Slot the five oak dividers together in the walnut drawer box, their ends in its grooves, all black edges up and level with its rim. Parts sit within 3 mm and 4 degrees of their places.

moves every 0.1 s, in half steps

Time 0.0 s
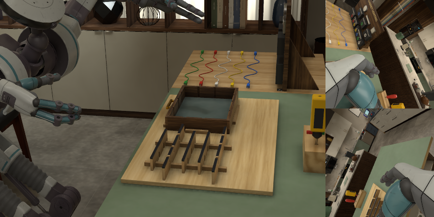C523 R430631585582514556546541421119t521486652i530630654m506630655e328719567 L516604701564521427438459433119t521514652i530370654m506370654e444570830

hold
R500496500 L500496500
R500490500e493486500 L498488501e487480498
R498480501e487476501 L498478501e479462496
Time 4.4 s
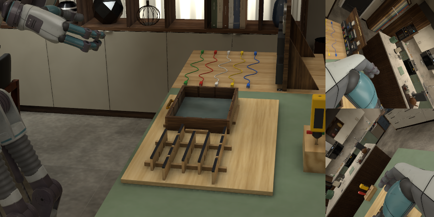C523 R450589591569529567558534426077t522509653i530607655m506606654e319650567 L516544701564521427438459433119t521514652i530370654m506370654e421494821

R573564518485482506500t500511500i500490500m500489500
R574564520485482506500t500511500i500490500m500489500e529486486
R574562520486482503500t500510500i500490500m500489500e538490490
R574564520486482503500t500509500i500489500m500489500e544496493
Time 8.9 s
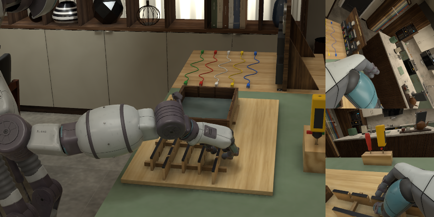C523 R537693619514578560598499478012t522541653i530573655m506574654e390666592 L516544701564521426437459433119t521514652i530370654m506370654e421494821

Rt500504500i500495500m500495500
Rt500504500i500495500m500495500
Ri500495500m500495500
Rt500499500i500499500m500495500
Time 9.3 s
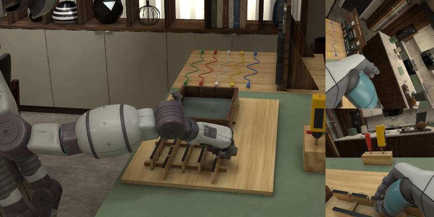C523 R537693619514578560598499478005t522543654i530569655m506569655e390666592 L516544701564521426437459434119t521514652i530370654m506370654e421494821

Rt500506498i500496498m500499499
Rt501514495i500491496m500497497
Rt502520493i500488495m501495496
R500500500t502518494
Ri499489496
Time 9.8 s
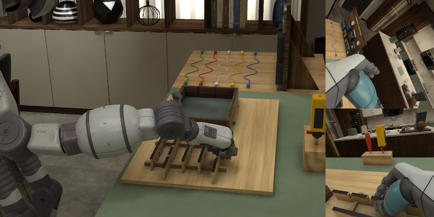C523 R537693619514578560598499478002t522545653i531568654m506569654e390666592 L516544701564521426437459433119t521514652i530370654m506370654e421494821

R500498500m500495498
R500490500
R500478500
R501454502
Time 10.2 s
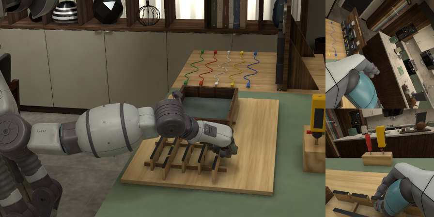C523 R537691619514578560598499478002t522546653i530568654m506569654e390665592 L516544701564521426437459434119t521514652i530370654m506370654e421494821

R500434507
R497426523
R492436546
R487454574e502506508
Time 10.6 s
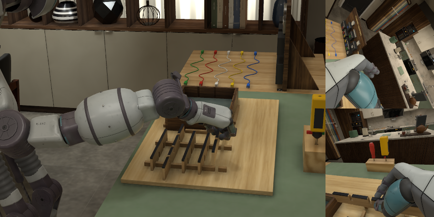C523 R536677624515579560598499478000t522550651i530565653m506568653e391661589 L516544701564521426437459434119t521514652i530370654m506370654e421494821

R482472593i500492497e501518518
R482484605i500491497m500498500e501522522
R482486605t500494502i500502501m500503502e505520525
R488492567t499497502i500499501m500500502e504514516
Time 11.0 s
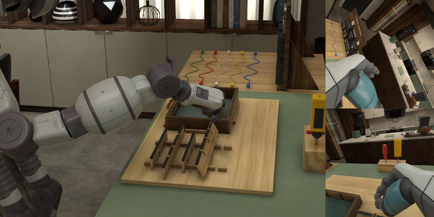C523 R533672645515579560597499478000t522551651i530565654m506565653e392665594 L516544701564521426437459433119t521514652i530370654m506370654e421494821

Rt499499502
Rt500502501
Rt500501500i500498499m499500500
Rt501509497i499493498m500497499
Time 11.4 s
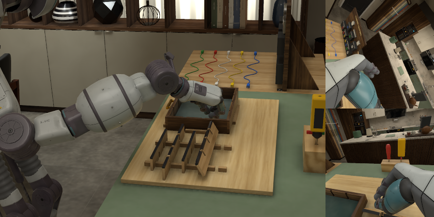C523 R532672648514579560598499478000t521549653i530565655m506565654e392666594 L516544701564521426437459434119t521514652i530370654m506370654e421494821

Rt502516494i499489496m500495498
Rt502515495
R498502504498500497500t502510496i500493497m500500499
R495504507496500493500t501499499i500505500m500507501
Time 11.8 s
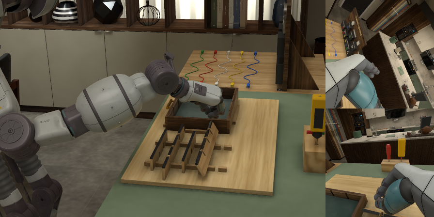C523 R532672648515579560598498478000t521552652i530564655m506562653e391666594 L516544701564521426437459434119t521514652i530370654m506370654e421494821

R492510514491502484500t500489501i500512501m500509501
R488514523486502476500t500487501i500514502m500513502
R483520531483502471500i500509500
R482518533481502467500m500506500
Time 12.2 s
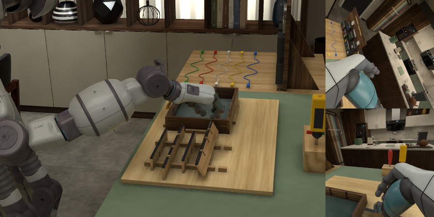C523 R530675652528581552596481478015t521540653i530577656m506575655e385672595 L516544701564521426437459434119t521514652i530370654m506370654e421494821

R482518533483502466500
R483518531484502468500
R486516524486502476500t501500500
R491512517491502484500i500499500
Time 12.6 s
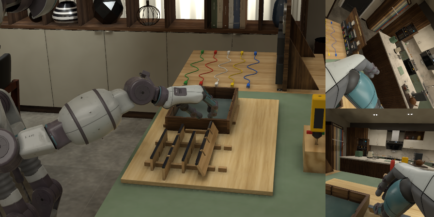C523 R528678658547578541588458480018t521539653i530577655m506577654e376680601 L516544701564521426437459434119t521514652i530370654m506370654e421494821

R496506509495500491500
hold
hold
hold
hold
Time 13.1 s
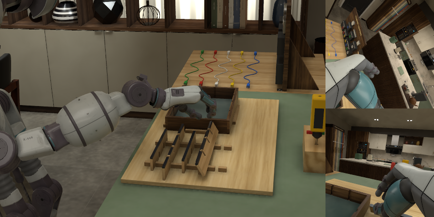C523 R527679659550577540587454481017t522539653i530577655m506577654e374682602 L516544701564521426437459434119t521514652i530370654m506370654e421494821

R503508498e499506510
R510518497e500508512
R514528497502500499500e503506510
R518536495e504504507
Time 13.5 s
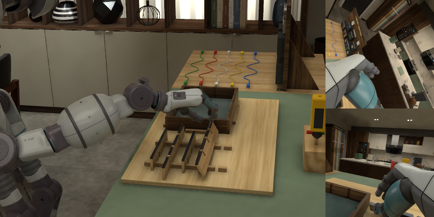C523 R529682659550577540587454481017t522539653i530577655m506577654e374683604 L516544701564521426437459433119t521514652i530370654m506370654e421494821

R519538494
R519534496
R514526497500502500500
R510516497
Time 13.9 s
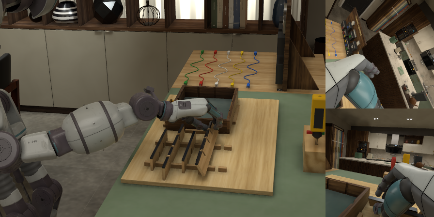C523 R533689658550577540587454481017t522539653i530577655m506577654e376684605 L516544701564521427437459433119t521514652i530370654m506370654e421494821

R503508498
hold
R500500500
hold
Rt500501500i500498500m500499500
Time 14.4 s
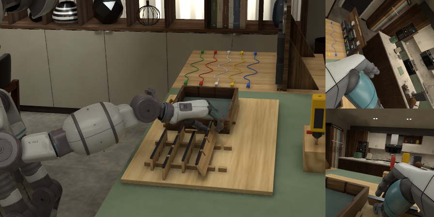C523 R533690657550577540586454480017t522539653i530577655m506577654e376684606 L516544701564521426437459433119t521514652i530370654m506370654e421494821

Rt500504500i500495500m500496500
Ri500495500
Rt500504500i500494500m500495500
Rt500503500i500494500m500495500
